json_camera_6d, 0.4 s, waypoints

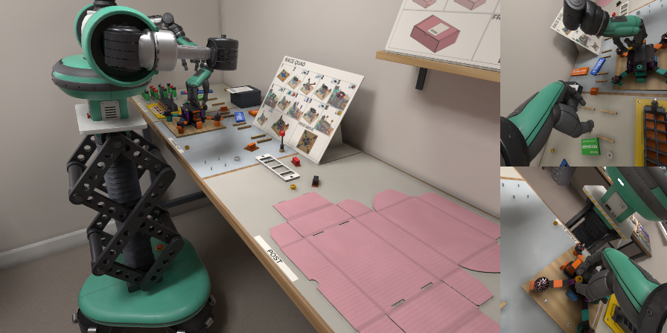R -200 -251 1330, 0 88 47, -70 34 -63, 13, tips 15 31 124, 24 59 125, 6 59 125, -10 40 66, -21 40 59. L -270 -452 1517, 1 88 47, -92 -17 35, 21, tips 15 -22 125, 15 -72 125, 6 -43 74, -10 -40 66, -22 -39 60. Base. Camera 494, -1 -88 -47
{"right": {"position": [-0.200, -0.251, 1.330], "rotation": [0.714, 0.327, -0.619, -0.700, 0.337, -0.629], "gripper": 0.013, "thumb": [0.015, 0.031, 0.124], "index": [0.024, 0.059, 0.125], "middle": [0.006, 0.059, 0.125], "ring": [-0.010, 0.040, 0.066], "little": [-0.021, 0.040, 0.059]}, "left": {"position": [-0.270, -0.452, 1.517], "rotation": [-0.392, 0.433, -0.812, -0.920, -0.174, 0.351], "gripper": 0.021, "thumb": [0.015, -0.022, 0.125], "index": [0.015, -0.072, 0.125], "middle": [0.006, -0.043, 0.074], "ring": [-0.010, -0.040, 0.066], "little": [-0.022, -0.039, 0.060]}, "base": [0.000, 0.000, 0.000]}

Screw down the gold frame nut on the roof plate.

{"right": {"position": [-0.198, -0.251, 1.331], "rotation": [0.214, 0.458, -0.863, -0.977, 0.107, -0.185], "gripper": 0.000, "thumb": [0.016, 0.044, 0.122], "index": [0.023, 0.056, 0.124], "middle": [0.006, 0.056, 0.124], "ring": [-0.010, 0.040, 0.062], "little": [-0.021, 0.040, 0.056]}, "left": {"position": [-0.270, -0.452, 1.517], "rotation": [-0.392, 0.433, -0.812, -0.920, -0.174, 0.351], "gripper": 0.021, "thumb": [0.015, -0.021, 0.125], "index": [0.015, -0.072, 0.125], "middle": [0.006, -0.044, 0.074], "ring": [-0.010, -0.040, 0.066], "little": [-0.021, -0.039, 0.060]}, "base": [0.000, 0.000, 0.000]}
